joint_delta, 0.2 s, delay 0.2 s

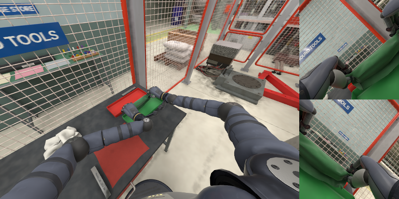R joints 59 42 -86 71 60 14 8, 708 -163 935, 59 37 -72, 56 46 69, 0, tips 15 38 124, 22 52 126, 3 45 125, -13 47 122, -27 49 109. L joints 53 3 -91 80 -24 -106 97, 595 11 938, 58 37 -73, -68 -27 -68, 0, tips 16 -37 125, 22 -52 126, 2 -50 126, -12 -47 122, -28 -49 109. Torso joints 765. Base. Head -15 45. Camera 131 -22 1479, 68 -18 -71, -26 -97 0

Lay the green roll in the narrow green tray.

R514499457454472577552500t504534482i497477489m502492495r500500500l500500500 L499458484431474512513500t504463481i497523489m503510494r500500500l500500500 E500500
